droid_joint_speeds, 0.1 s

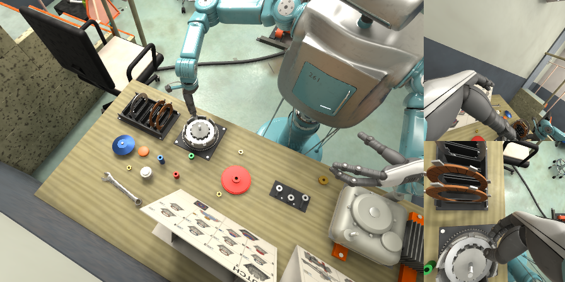R joints 63 72 -62 104 82 -84 151, 463 -375 95, 31 56 -77, -44 -63 -64, 25, tips 15 27 124, 24 67 126, 7 67 126. L joints 55 29 5 118 83 -82 68, 482 153 464, -8 -96 -26, -99 10 -7, 96, tips 15 12 123, 21 -106 124, 4 -106 125. Torso joints 263. Base. Camera 855 53 977, -34 -28 -90, -63 78 -1

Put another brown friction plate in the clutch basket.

[0.05, 0.03, 0.02, 0.04, -0.08, -0.05, -0.06, 0.81, 0.002, 0.038, 0.010, 0.000, -0.059, 0.000, 0.000, -0.059, 0.000, 0.00, 0.00, 0.00, 0.00, 0.00, 0.00, 0.00, 0.00, 0.000, 0.000, 0.000, 0.000, 0.000, 0.000, 0.000, 0.000, 0.000, 0.000, 0.000, 0.000, 0.00]
